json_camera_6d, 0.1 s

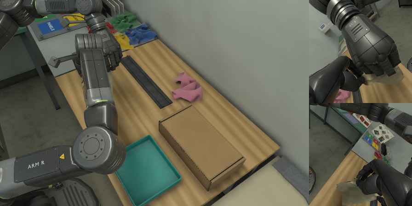R -254 -97 863, -1 64 77, -54 -65 53, 0, tips 16 43 122, 20 58 125, 4 56 125, -13 51 122, -28 53 109. L -177 -136 895, 2 68 73, -54 -61 58, 0, tips 15 -44 122, 19 -58 126, 4 -57 125, -13 -52 122, -28 -53 109. Base. Camera 841, 0 -65 -76
{"right": {"position": [-0.254, -0.097, 0.863], "rotation": [-0.840, 0.412, -0.354, -0.543, -0.652, 0.529], "gripper": 0.000, "thumb": [0.016, 0.043, 0.122], "index": [0.020, 0.058, 0.125], "middle": [0.004, 0.056, 0.125], "ring": [-0.013, 0.051, 0.122], "little": [-0.028, 0.053, 0.109]}, "left": {"position": [-0.177, -0.136, 0.895], "rotation": [-0.840, 0.410, -0.355, -0.542, -0.608, 0.580], "gripper": 0.000, "thumb": [0.015, -0.044, 0.122], "index": [0.019, -0.058, 0.126], "middle": [0.004, -0.057, 0.125], "ring": [-0.013, -0.052, 0.122], "little": [-0.028, -0.053, 0.109]}, "base": [0.000, 0.000, 0.000]}

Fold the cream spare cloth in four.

{"right": {"position": [-0.251, -0.093, 0.859], "rotation": [-0.840, 0.411, -0.354, -0.542, -0.656, 0.526], "gripper": 0.000, "thumb": [0.019, 0.067, 0.110], "index": [0.020, 0.040, 0.118], "middle": [0.005, 0.048, 0.121], "ring": [-0.013, 0.052, 0.122], "little": [-0.028, 0.054, 0.109]}, "left": {"position": [-0.173, -0.132, 0.891], "rotation": [-0.841, 0.410, -0.354, -0.541, -0.612, 0.577], "gripper": 0.000, "thumb": [0.019, -0.068, 0.109], "index": [0.019, -0.040, 0.118], "middle": [0.005, -0.049, 0.121], "ring": [-0.013, -0.052, 0.122], "little": [-0.028, -0.054, 0.109]}, "base": [-0.001, -0.038, -0.002]}
